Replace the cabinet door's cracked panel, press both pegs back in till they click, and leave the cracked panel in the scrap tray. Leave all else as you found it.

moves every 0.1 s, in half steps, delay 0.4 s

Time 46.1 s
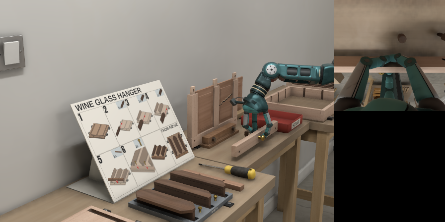C515 R583635650505600497590497543009t500495649i505503651m476514652e661570648

hold
Rt500526479i463479459m542476467
Rt500507492i482490482m527484484
Rt500483502i511506498m505497498
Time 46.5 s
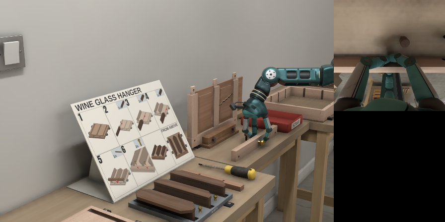C515 R583639650504600497590497543009t500495649i505503651m476514652e660570649

Rt500474504i522513501m497502501
Rt500474505i523513503m496502501
Ri520512503m495503501
Rt500496500i507504501m497502500
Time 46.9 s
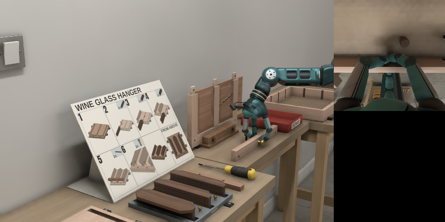C515 R583639650504600497590497543010t500494648i506503651m476514652e660570649

Ri501500500m499500500
hold
Rt500501500i498499500
hold
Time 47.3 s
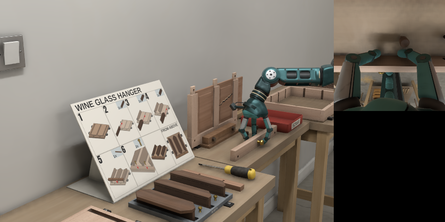C515 R583639650504600497590497543048t500467653i529517652m473516652e660570649

hold
hold
hold
R499502502
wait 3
R500490500
R500476500
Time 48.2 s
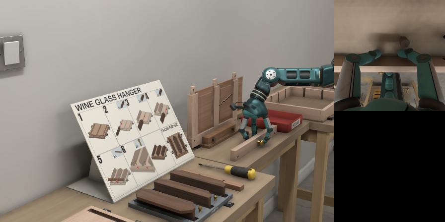C515 R583639650504600497590497543047t500469652i527516652m472516652e660570649

R501454503502500501500
R499434506503500502500
R494416515505500507500
R490406525507500511500
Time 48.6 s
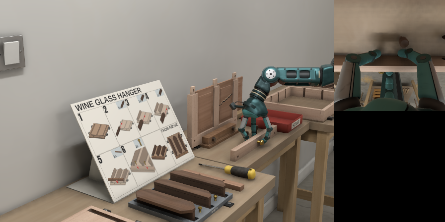C515 R583638650504600497590497543047t500469652i527516652m472516652e660570649

R486402531507500511500
R483402537507500511500t500502500i498499500m502499500
R477406544507500508500t500505499i493496498m506496498
R473412551504500505500t500501500i498499500m501499500
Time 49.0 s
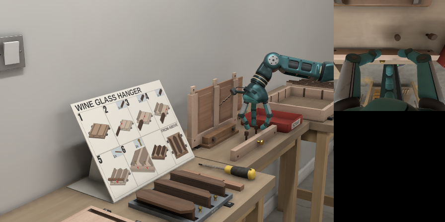C515 R582622653500600500590500543047t500469652i527516652m472516652e662571648

R466418559503500502500t500505499i493496498m507496498
R463426564t500499501i502501501m499501501
R464432562
R464440558
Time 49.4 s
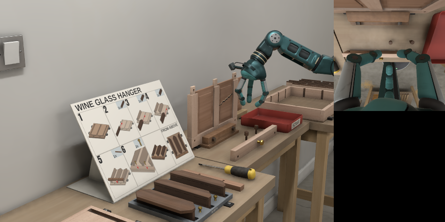C515 R577602661492600505590505543040t500472652i524514652m476514652e659569651

R461456551
R459474548
R455494541498502499500
R453508538
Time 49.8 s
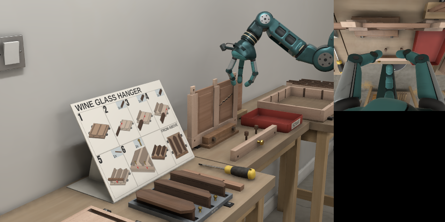C515 R569586675492599506590505543039t500472653i524514652m476514652e646563658

R463520527
R477528517500500500500
R491532508
R498532503
